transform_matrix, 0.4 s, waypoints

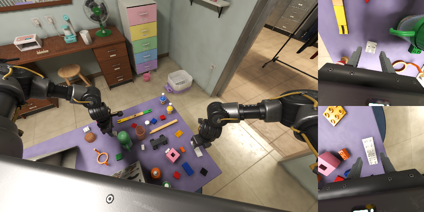R 404 -170 56, 0 0 -100, 46 -89 0, 50. L 408 349 60, 0 0 -100, -93 -37 0, 50. Base. Camera 124 12 750, 60 10 -80, 16 -99 0
right matrix: 0.890 0.457 0.001 0.404 0.457 -0.890 -0.001 -0.170 0.001 0.001 -1.000 0.056; gripper: 0.050
left matrix: 0.370 -0.929 -0.002 0.408 -0.929 -0.370 0.004 0.349 -0.005 0.001 -1.000 0.060; gripper: 0.050
base: 0.000 0.000 0.000

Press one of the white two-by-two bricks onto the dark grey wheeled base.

right matrix: 0.886 0.463 -0.003 0.404 0.463 -0.886 -0.001 -0.170 -0.003 0.000 -1.000 0.057
left matrix: 0.382 -0.924 -0.002 0.406 -0.924 -0.382 0.002 0.351 -0.003 0.001 -1.000 0.032
